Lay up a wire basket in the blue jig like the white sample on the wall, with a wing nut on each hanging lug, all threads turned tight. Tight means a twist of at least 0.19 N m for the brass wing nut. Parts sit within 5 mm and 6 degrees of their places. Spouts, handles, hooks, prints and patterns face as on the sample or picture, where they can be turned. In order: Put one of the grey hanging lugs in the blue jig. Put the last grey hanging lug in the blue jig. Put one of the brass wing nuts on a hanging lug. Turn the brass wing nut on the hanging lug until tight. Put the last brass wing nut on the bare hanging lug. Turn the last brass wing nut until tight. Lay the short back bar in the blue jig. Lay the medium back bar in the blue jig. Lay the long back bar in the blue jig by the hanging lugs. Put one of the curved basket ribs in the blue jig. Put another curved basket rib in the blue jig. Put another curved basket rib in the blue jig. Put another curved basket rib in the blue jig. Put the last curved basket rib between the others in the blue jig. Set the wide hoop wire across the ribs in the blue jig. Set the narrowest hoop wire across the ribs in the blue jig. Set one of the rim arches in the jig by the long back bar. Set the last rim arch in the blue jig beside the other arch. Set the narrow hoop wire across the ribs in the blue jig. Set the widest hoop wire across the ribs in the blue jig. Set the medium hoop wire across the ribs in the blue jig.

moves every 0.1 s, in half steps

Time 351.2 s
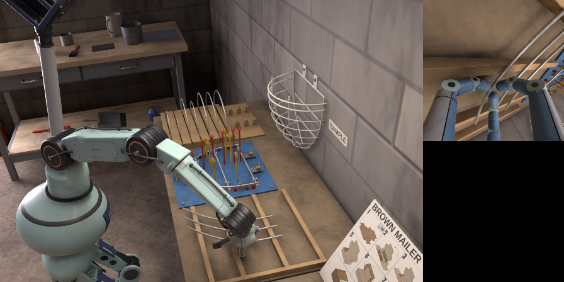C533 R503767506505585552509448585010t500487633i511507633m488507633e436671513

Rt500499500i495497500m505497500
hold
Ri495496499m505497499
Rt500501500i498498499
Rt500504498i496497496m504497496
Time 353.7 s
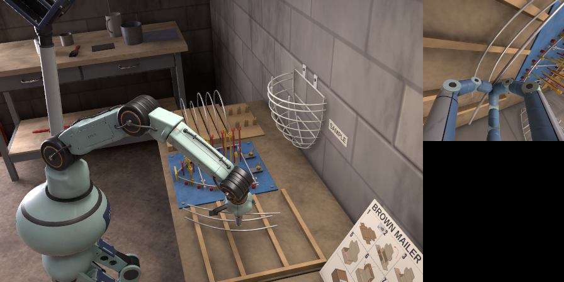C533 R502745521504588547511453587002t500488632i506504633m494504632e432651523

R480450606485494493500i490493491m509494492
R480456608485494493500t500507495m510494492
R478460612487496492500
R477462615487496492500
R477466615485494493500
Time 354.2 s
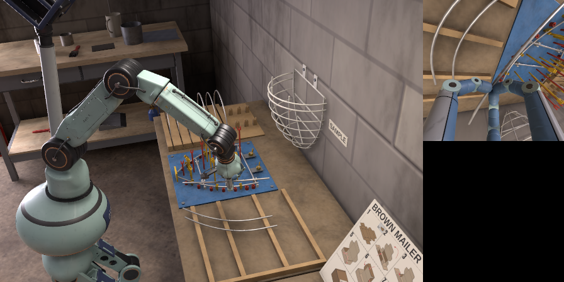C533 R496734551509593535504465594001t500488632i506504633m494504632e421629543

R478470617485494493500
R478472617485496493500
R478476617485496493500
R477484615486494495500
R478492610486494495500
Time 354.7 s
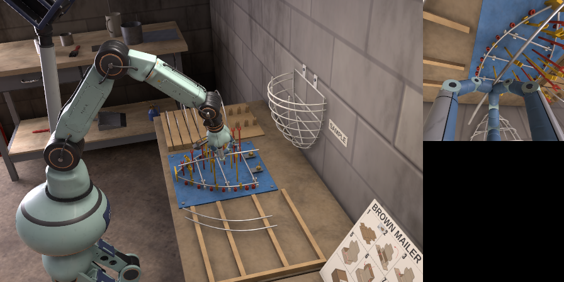C533 R490728582514597521498479598001t500488632i506504633m494504632e411620560

R483506589488496497500
R487520561493498497500
R495528531
R499526508500500500500
R500516500
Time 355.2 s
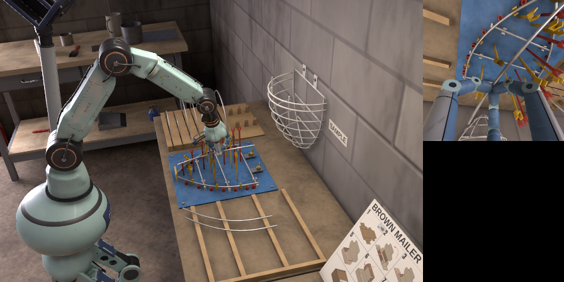C533 R488734593515597517496484599001t500488632i506504633m494504632e411620567

hold
R499500498
hold
hold
hold
R501504502487498502500
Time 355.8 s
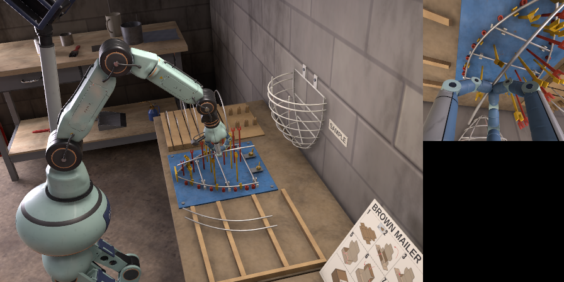C533 R488734593515597517496484599001t500488632i506504633m494504632e411621567

R501510502475498503500
R503514500474500502500
R503516500478500501500
R502518499
R500520500496498501500
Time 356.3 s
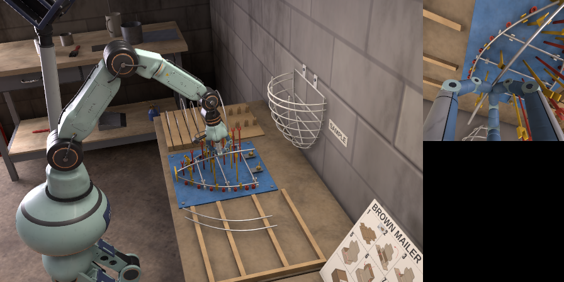C533 R489737593514599499495502600001t500488632i506504633m494504632e414624572

R499516498
R497512500499498498500
hold
R499502498
hold
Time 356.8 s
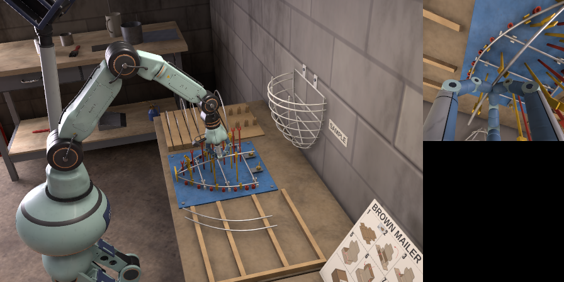C533 R488740592514599498494503600001t500488632i505504633m494504632e415625572

hold
Rm509494492
Rt500505497i494495494m506496495
Rt500500499i502500498m499500498
Rt500497501i507503500m494503501
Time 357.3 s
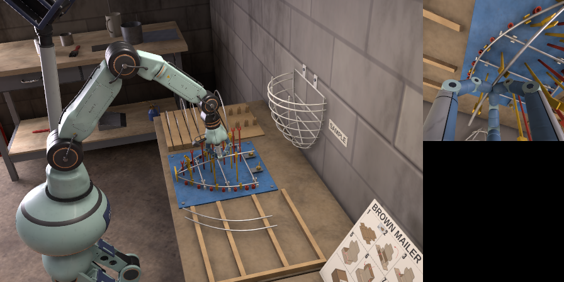C533 R489740592514599498494503600003t500488632i507505632m493505632e415625572

Ri507503500m493503501
Rt500497501i507502501
Ri503501500
Ri501500500
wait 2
R497478500i501500500m499501500
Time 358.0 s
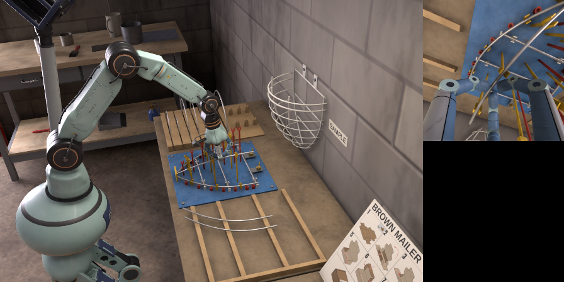C533 R489740592514599498494503600014t500485633i513508632m487507633e415625572

R496456495503500500500
R503450466508502501500
R511460430514504502500
R517482404518504504500
R520504387522504504500
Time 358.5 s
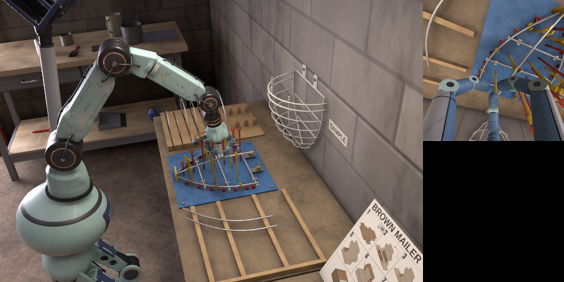C533 R490731579512599507496493600016t500484633i514508632m486508633e411620564

R520520382522506504500
R519526380522506504500
R520532382524506505500
R520534384524506505500
R518538388521504505500
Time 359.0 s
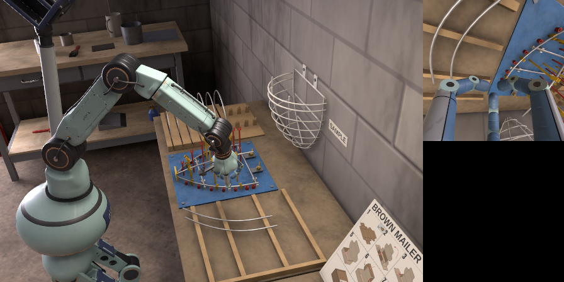C533 R495738548509595528502471596016t500484633i514508632m486508633e420628546

R517544387521504505500
R518548388522504506500
R517552394519504506500
R515560408516504505500
R511558433514504502500
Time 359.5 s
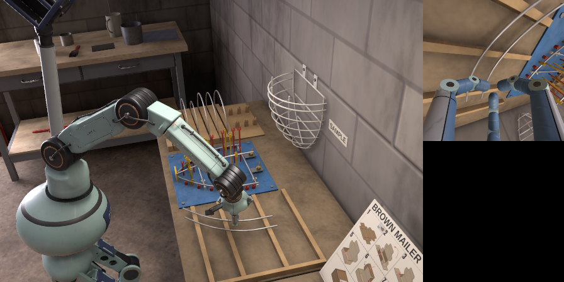C533 R499751520505589546508454588016t500484633i514508632m486508633e431648525

R505554459
R501542484503502500500
R502522499
R501508502
hold
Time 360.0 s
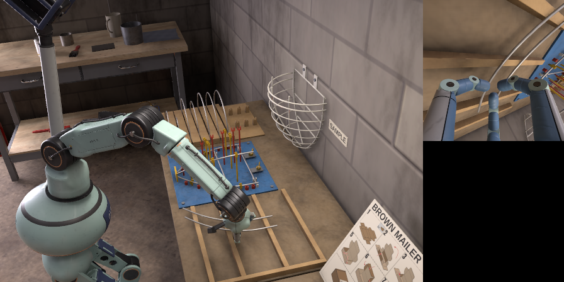C533 R500760515505587550510450586016t500484633i514508632m486508633e434658519

hold
hold
R500510507
R502520513503498500500
R503526515504498499500
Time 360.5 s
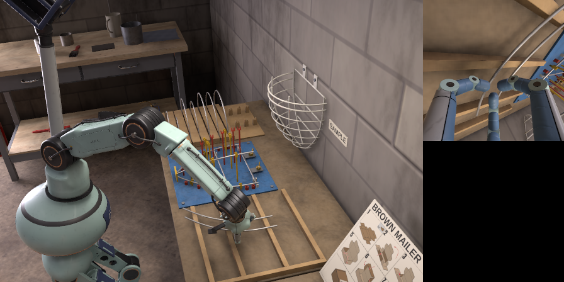C533 R500762516505586550509450586016t500484633i514508632m486508633e435659520

R503526515
R501524514
R501518512
R499510506
hold
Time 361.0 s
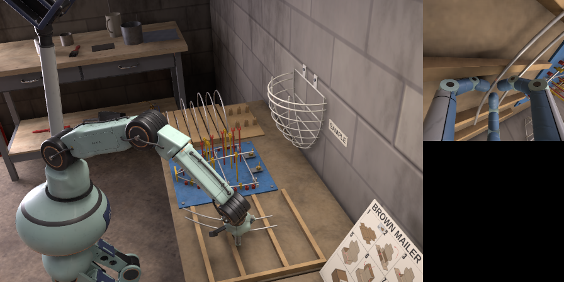C533 R501767519505586551509449585016t500484633i514508632m486508633e436662520

R500500500
hold
Rt500505500i496498500m505497500
hold
Rt500505500i496498500
Rt500499500i495498500m505497500
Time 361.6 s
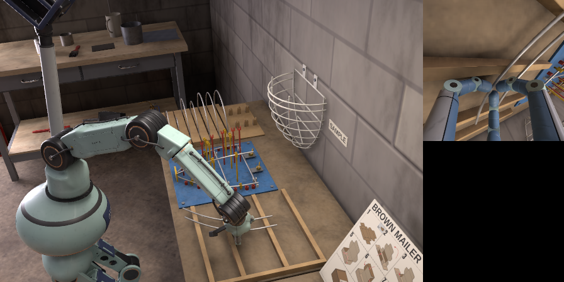C533 R501767519505586551509449585009t500488633i511507633m490507634e436662520

Ri495497500m505496499
Rt500499499m505496499
Ri495496499m505496499
Rt500503498i497498497m503497497
Rt500506496i494496494m506495493
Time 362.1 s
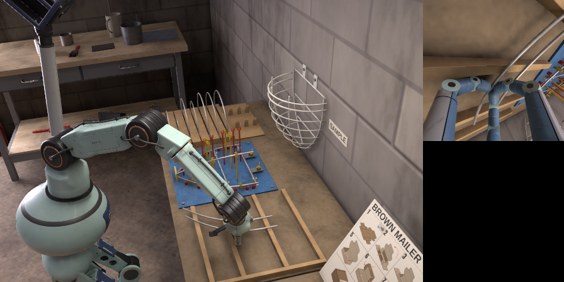C533 R501767519505586551509449585004t500486633i507505633m494504634e436662520

Rt500509495i490494491m510494490
Rt500509495i490494492m510494491
hold
hold
R501490502497500502500t500505497i494496496m506496495
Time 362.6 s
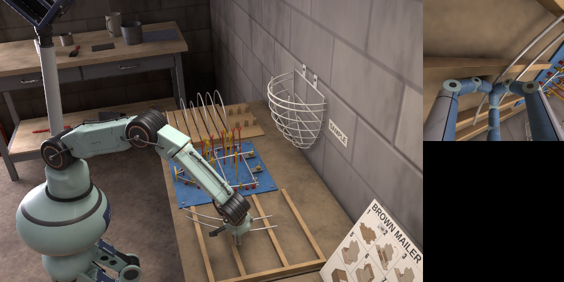C533 R501767519505586551509449586001t500488632i506504632m494504632e436662520

R502480503492502506500t500503499i497497498m504497498
R502476506490502507500m504497497
R502478506490502507500t500503498
R501480509489502508500
R504484512483502507500
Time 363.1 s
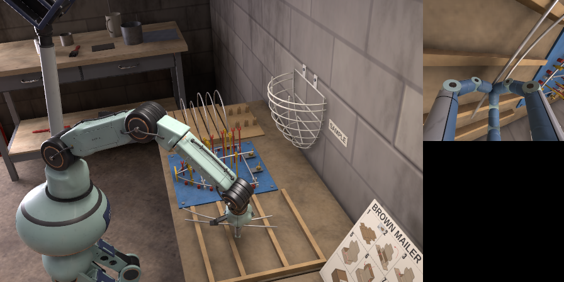C533 R501761521500591542514459590002t500488632i506504632m494504633e436657524

R502488513466500507500
R500492510447498509500i496497496
R501492509440498509500t500504498i495496496m506496495
R503494510440498509500t500505497i494496495
R503494510440496509500m507495494
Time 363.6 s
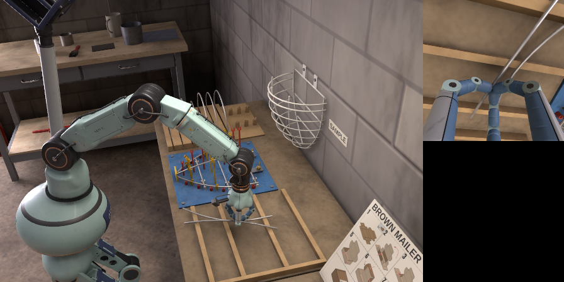C533 R501760522492600495514507599002t500488632i506505632m494504633e436649540

R503496510438496510500t500506497i493495494
R501498509438496510500t500506496m508494493
R503502508435496510500i492494493m509494492
R503504508435498510500t500507495i491494492
R501506509437498511500m510494491
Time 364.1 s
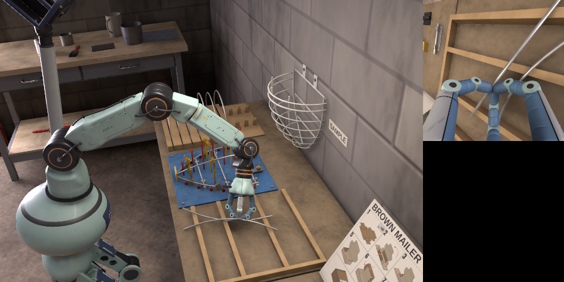C533 R502759522485582446508556582001t500488632i506505632m494504633e441657557

R502508513451498508500i491493492
R502510516466502505500
R502508516482504503500
R503506518496506501500
R504504519508506497500
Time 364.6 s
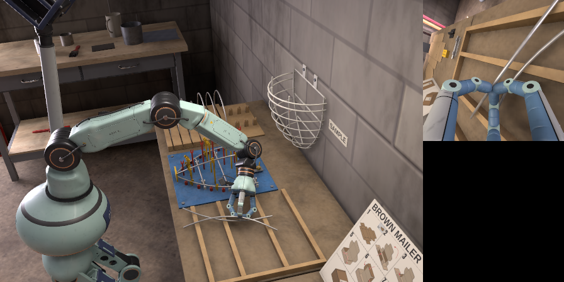C533 R503760526480565426507576565001t500489632i506505632m494504632e445669565

R503506518518506494500
R501506512531508492500
R500504507543508488500
R500502503554506486500
R500496500557504486500
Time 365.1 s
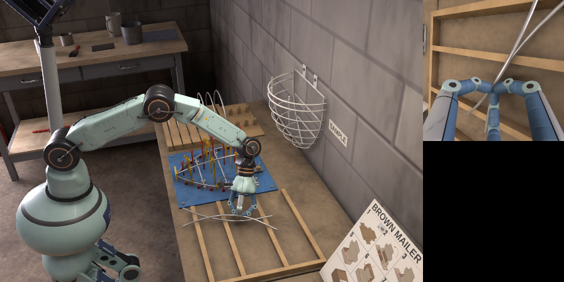C533 R503762530484589456518546587001t500489631i506505632m495504632e442659559

R502480499536502491500
R501462502
R497446517503498498500
R491438536503494498500
R484436566503490498500
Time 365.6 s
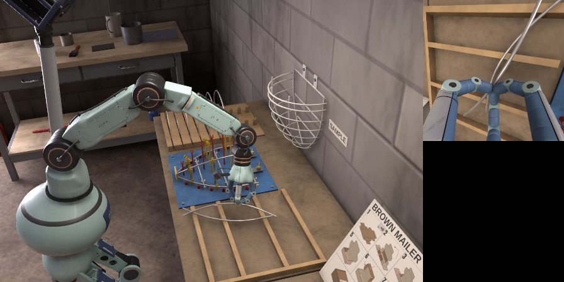C533 R502750536489594467517535592001t500488632i506505632m495504632e436647556

R478442592502484496500
R475446609501480494500
R473452613504480495500
R472456614504480495500
R472460612503480493500
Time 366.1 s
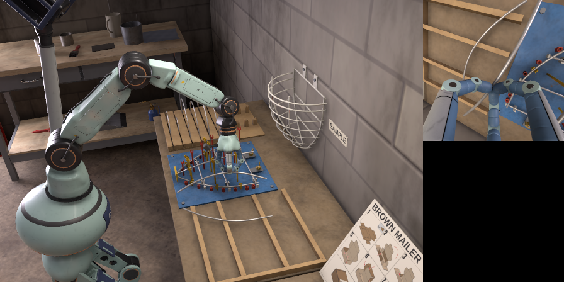C533 R496736565501595468502532595001t500488632i506505632m495504632e424633568

R472464614501480494500
R471466617501480494500
R473468616501480494500
R472468614501478494500
R472472614501478494500
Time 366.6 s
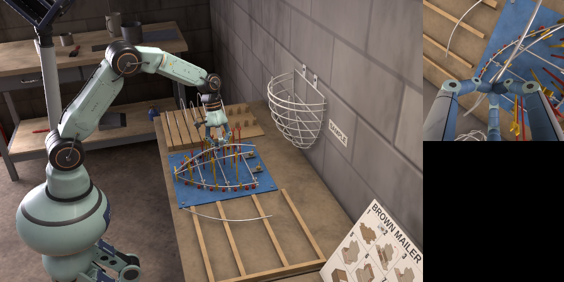C533 R489727597513594469485533593001t500488632i506505632m495504632e414626580

R471474617501478494500
R472478619500480493500
R471484617500480493500
R472494614500480493500
R473506609498480494500
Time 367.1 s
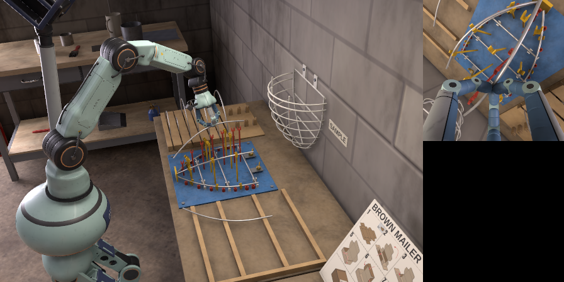C533 R481723629525593472470535589001t500488632i506505632m495504632e409627593

R483532569499486496500
R492554530
R499550506
R500534500
R499516498
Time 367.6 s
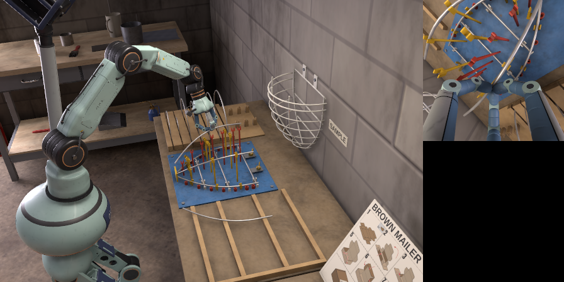C533 R480734636528592473466536587001t500488632i506505632m494504632e410633599

hold
hold
R500500500
hold
R500500500
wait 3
R500508497491500491500
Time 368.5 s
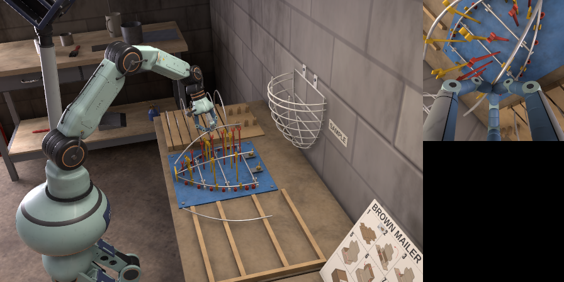C533 R480734636528592472467536587001t500488632i506505632m494504632e410633599

R502518496485502486500
R500524500490502490500
R500526500
R499520498499500498500
R497514500
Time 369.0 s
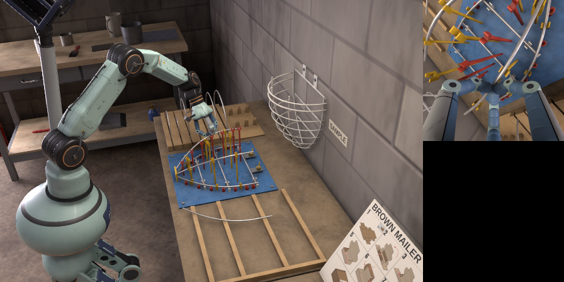C533 R480740635534588466470544585001t500489632i506505632m494504632e411636603

R498510501500502500500
hold
R500500500
hold
Rt500507496
Rt500505497i495496494m506496494
Rt500500499i502500498m498500498
Rt500497501i507502500m493503500
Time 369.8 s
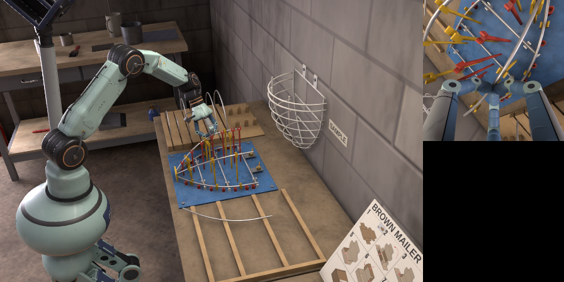C533 R480741635533588466471544585003t500488631i507506631m493505632e411637603

Rt500496501i507502501m493503501
Rt500496502i506502502m494502501
Rt500498501i503501501m497501501
hold
Rt500501500
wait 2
